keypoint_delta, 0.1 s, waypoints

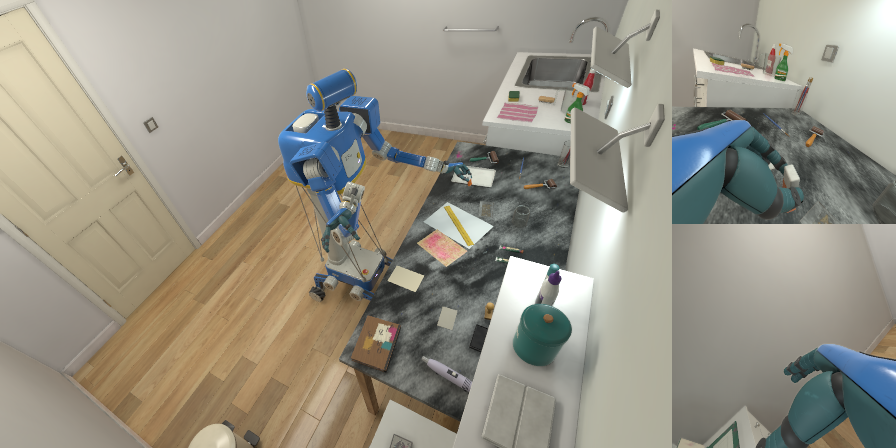R -142 942 841, 22 30 -93, -97 10 -20, 96, tips 15 -12 123, 21 106 124, 4 106 125. L 513 1299 1525, 60 56 -57, -68 -1 -73, 8, tips 15 -30 124, 16 -62 125, 6 -44 63. Base. Camera 2217, -12 70 70, 99 17 0

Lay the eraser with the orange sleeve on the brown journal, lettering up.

R500500500500500500500500500 L468505435503493497493493485t501488497i501511497m500500500 B500500500
